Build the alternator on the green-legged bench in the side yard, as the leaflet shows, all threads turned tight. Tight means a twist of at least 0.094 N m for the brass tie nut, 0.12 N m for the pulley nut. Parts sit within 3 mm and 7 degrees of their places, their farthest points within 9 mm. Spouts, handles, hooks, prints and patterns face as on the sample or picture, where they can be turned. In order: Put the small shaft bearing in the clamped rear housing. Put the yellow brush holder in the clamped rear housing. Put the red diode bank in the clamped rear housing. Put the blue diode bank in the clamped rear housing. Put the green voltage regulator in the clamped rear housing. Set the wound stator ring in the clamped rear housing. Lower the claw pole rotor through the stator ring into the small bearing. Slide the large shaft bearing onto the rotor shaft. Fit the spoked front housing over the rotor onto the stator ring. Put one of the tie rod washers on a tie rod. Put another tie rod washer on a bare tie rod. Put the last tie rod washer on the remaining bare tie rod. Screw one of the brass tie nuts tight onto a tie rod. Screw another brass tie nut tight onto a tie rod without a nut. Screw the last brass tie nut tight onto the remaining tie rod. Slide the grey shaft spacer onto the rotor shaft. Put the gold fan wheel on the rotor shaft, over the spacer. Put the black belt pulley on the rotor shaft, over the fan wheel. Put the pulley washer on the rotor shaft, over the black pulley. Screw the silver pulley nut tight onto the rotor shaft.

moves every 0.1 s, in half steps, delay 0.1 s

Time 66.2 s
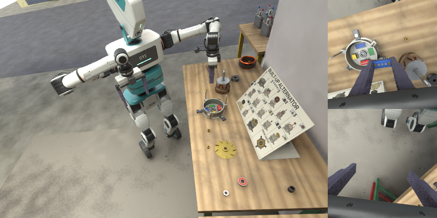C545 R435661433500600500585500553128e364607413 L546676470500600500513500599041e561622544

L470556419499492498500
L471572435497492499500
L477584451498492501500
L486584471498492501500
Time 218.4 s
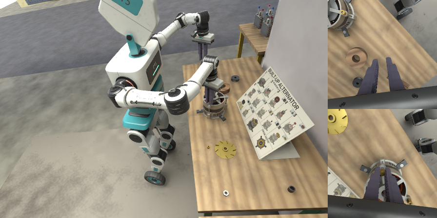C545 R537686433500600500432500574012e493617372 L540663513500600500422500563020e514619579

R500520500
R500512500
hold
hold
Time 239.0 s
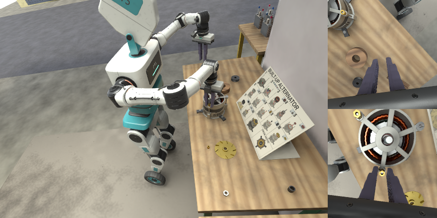C545 R537691433500600500590500457022e493612373 L540663513500600500422500563020e514619579

R500500500500396500500
R500500500500396500500e502508499
R500500500500394500500
R498500501500394500500
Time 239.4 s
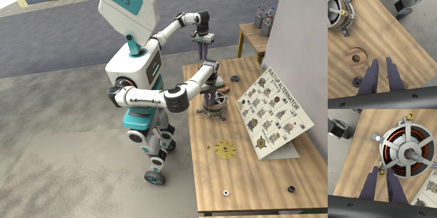C545 R537691433500600500594500535022e493614372 L540663513500600500422500563020e514619579

R500500500500394500500
R500500500500394500500
R500500500500396500500
R500500500500402500500e500502500
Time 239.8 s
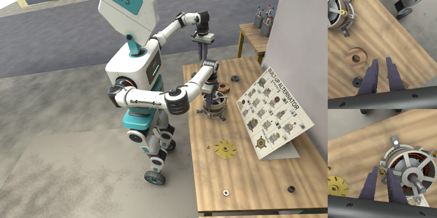C545 R537691433500600500539500592022e494617372 L540663513500600500422500563020e514619579

R500500500500440500500
R500500500500480500500
hold
R500500500500500500478
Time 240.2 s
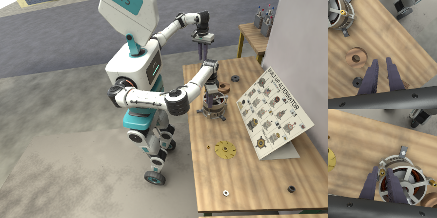C545 R537691433500600500493500600022e494618372 L540663513500600500422500563020e514619579

hold
hold
hold
R500500500500508500500
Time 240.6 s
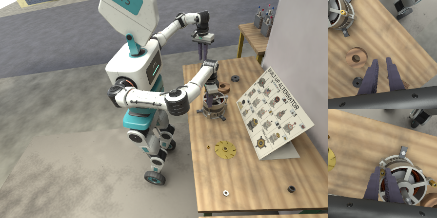C545 R537691433500600500493500600012e494618372 L540663513500600500422500563020e514619579

R500500500500544500500
R500500500500584500500
R500500500500602500500
R500500500498606501500
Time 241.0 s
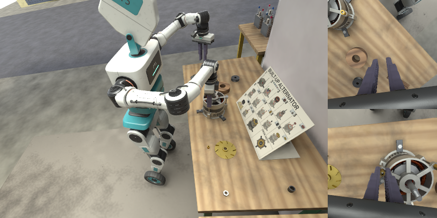C545 R537691433500600500526500597012e494617372 L540663513500600500422500563020e514619579

R500500500498606501500
R500500500500604500500e499486503
R500500500500604500500
R500500500500606500500
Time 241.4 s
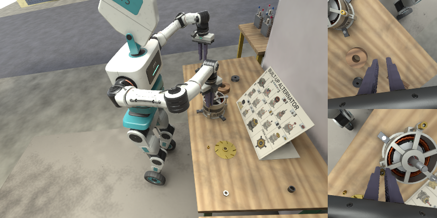C545 R537691433500600500587500549012e493615372 L540663513500600500422500563020e514619579

R500500500500606500500
R500500500500606500500e499484506
R500500500500606500500
R500500500500606500500
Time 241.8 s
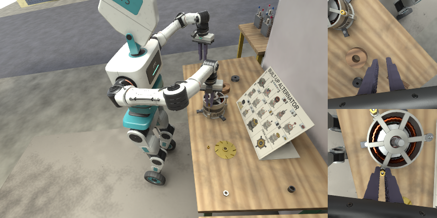C545 R536691433500600500592500461012e493612373 L540663513500600500422500563020e514619579

R500500500500604500500
R500500500500604500500
R500500500500606500500e498480508
R500500500500606500500
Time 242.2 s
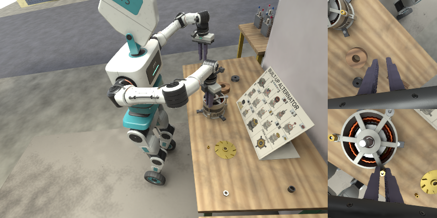C545 R536691433500600500536500407012e493609374 L540663513500600500422500563020e514619579

R500500500500606500500
R500500500500606500500
R500500500500606500500
R500500500500604500500
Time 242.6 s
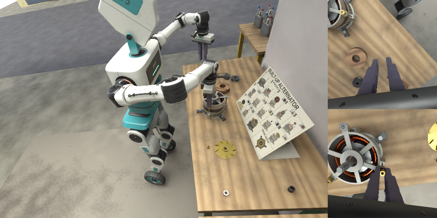C545 R536691433500600500457500410012e492605375 L540663513500600500422500563020e514619579

R500500500501604502500e497476514
R500500500501606502500
R500500500500606500500
R500500500498606501500
